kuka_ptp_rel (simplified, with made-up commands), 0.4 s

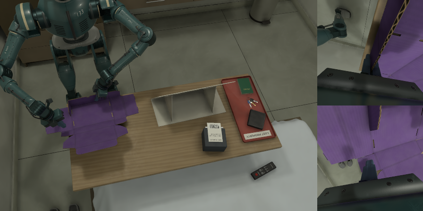R joints 65 38 -68 76 83 -76 32, 562 -179 871, 9 34 -94, -3 94 34, 0. L joints 90 30 -117 102 94 -39 -24, 420 27 834, 0 -42 -91, 100 -3 2, 3. Torso joints 394. Base. Camera 1357 48 2283, -47 19 -86, 31 95 4

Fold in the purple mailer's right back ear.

R: PTP_REL {A1 -10.31, A2 0.94, A3 13.59, A4 -21.33, A5 23.38, A6 1.89, A7 -29.40}
R: GRIP(0.2)
L: PTP_REL {A1 -0.04, A2 0.06, A3 0.01, A4 -0.04, A5 0.06, A6 0.02, A7 -0.14}
L: GRIP(0.0)
